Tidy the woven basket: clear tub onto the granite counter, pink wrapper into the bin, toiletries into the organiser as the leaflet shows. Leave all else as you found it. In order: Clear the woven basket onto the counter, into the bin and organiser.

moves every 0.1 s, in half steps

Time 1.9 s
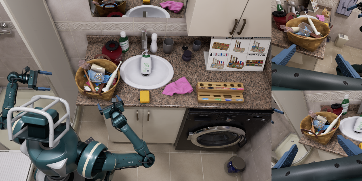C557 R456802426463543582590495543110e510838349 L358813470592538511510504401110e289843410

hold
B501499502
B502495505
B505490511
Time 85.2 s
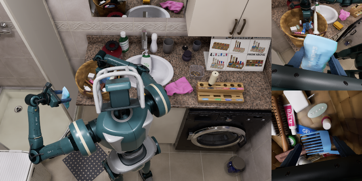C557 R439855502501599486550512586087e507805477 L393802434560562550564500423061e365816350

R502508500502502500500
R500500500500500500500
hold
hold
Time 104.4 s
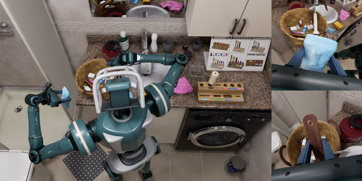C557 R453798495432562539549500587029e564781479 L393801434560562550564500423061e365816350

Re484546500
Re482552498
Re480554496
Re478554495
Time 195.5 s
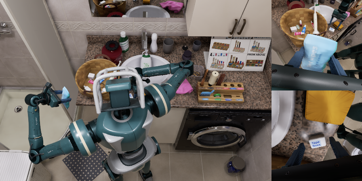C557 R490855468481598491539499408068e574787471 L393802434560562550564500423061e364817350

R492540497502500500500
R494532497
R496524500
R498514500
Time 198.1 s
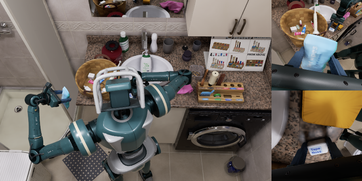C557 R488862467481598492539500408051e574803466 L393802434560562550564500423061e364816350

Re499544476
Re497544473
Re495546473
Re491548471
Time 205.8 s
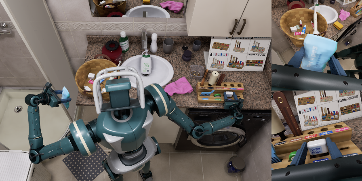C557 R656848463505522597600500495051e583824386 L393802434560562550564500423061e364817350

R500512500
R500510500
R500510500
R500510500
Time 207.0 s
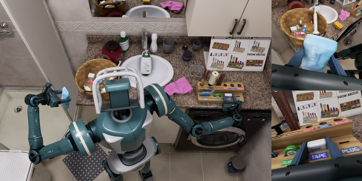C557 R656853463505522597600500495052e583825389 L393802434560562550564500423061e364816350

hold
hold
hold
hold
hold
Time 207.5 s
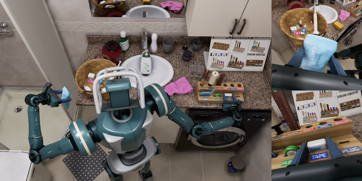C557 R656853463505523597600500495051e583825388 L393802434560562550564500423061e364817350

R502500500500500500511
hold
hold
hold
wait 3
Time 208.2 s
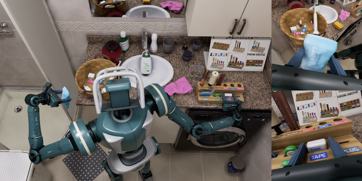C557 R656853463505523597600500495062e583825388 L393802434560562550564500423061e364817350

Re503492492
Re508486487
R499498492
R497488459e496486465
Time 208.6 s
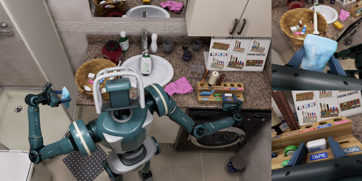C557 R656853462505523597600500495062e584823386 L393802434560562550564500423061e364817350

R490474434
R471456440
R452442466
R433436488
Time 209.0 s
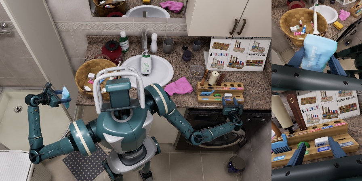C557 R650844451506523597600500494062e577820372 L393802434560562550564500423061e364816350

R418440498500498500500
R403462505
R394484508
R388496507
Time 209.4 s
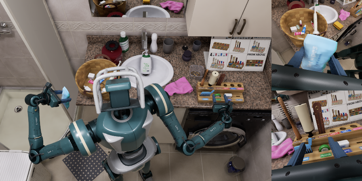C557 R631836451506523597600499494062e564819358 L393802434560562550564500423061e364816350

R388498509
R391498516
R396498526500498502500
R401498541496492502500
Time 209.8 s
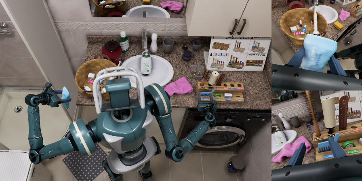C557 R607835454505523597600500494062e548820351 L393802434560562550564500423061e364816350

R409496554490488499500e499490490
R418494567488484499500e517506510
R422490578488482501500e531524530
R424490584486482500500e541534545
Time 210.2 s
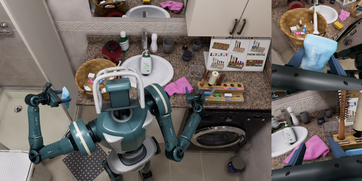C557 R588834468495530595600499505062e551821353 L393801434560562550564500423061e364816350

R428490584486482498500e552534554
R430490584486484498500e563528562
R428490582486484498500e568524570
R424490578486484498500
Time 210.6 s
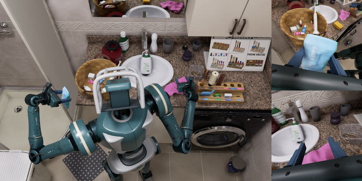C557 R572831486484540590598499518062e563827366 L393802434560562550564500423061e364817350

R421488571486482498500
R416488561488482499500
R409488552490480499500e545508584
R400488543492478497500e541502581
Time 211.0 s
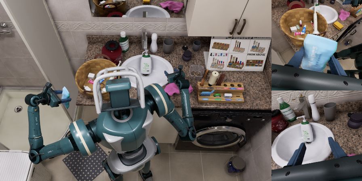C557 R554829500473548584595500531062e574831385 L393801434560562550564500423061e364816350

R397488534494476497500e531504582
R392486526494476497500
R389486521494476497500
R387486515494474497500
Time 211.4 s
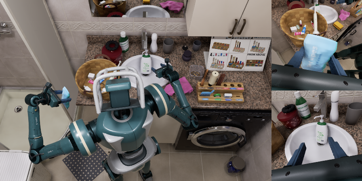C557 R530826507460552575588499547062e579832404 L393802434560562550564500423061e364816350

R388486511494474497500
R391488505494476497500
R395492500496474496500
R402494497502466486500
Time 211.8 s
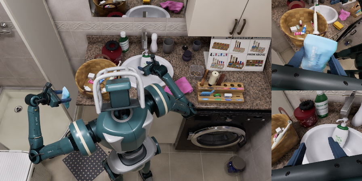C557 R506824508449556565578499563062e578831425 L393802434560562550564500423061e364816350

R406494495507460475500
R412496492512456469500
R419498489512456467500
R423500489512456467500
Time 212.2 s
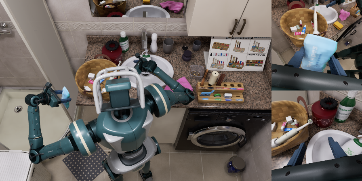C557 R487823506444564553553479582062e576823446 L393802434560562550564500423061e364816350

R423500489512456467500
R423500489512454467500e435488575
R423498489512454469500
R425498491512456469500
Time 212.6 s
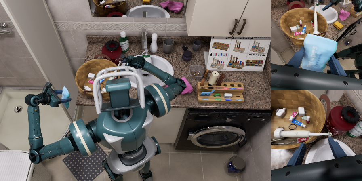C557 R471823504445573540517462591062e563820462 L393802434560562550564500423061e364816350

R426500491512456467500
R426500491512456467500
R426498491514456469500
R426498493514458469500
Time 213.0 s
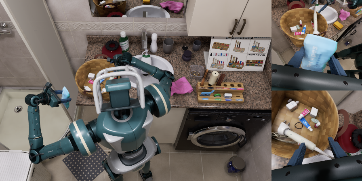C557 R455823502453583531477454586062e544815474 L393802434560562550564500423061e364816350

R428500494512458467500
R428498494512456467500
R428498494512456467500
R428498494512458469500e406462513
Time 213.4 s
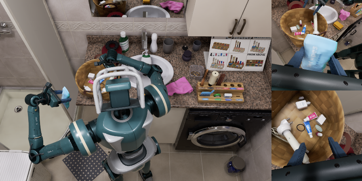C557 R439823501466590526440458568062e525806480 L393802434560562550564500423061e364816350

R428498494512458469500e407462505
R428498496514458469500
R430498498514458469500
R432502496512458467500
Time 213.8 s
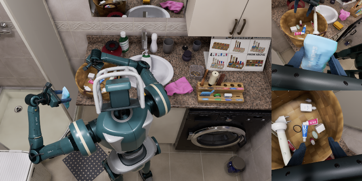C557 R423822500480595526414471541062e505797480 L393802434560562550564500423061e364816350

R440516497511462471500
R462552498508478485500
R484578500502492496500
R498556500
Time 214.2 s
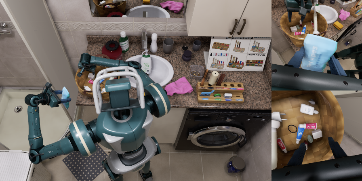C557 R415832499489595528404482523062e494795476 L393802434560562550564500423061e364816350

R500518500
hold
hold
R503532525497504494500
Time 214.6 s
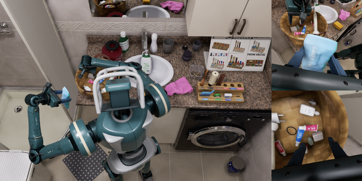C557 R415834499488595528404482523062e495796476 L393802434560562550564500423061e364816350

R504562549495506487500
R500570548493504487500
R498560538491502491500
R497556528489500493500
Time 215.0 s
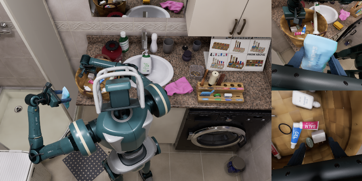C557 R415848509498597523404492527062e488796472 L393802434560562550564500423061e364816350

R494548517489500495500
R495530509492500497500
hold
hold
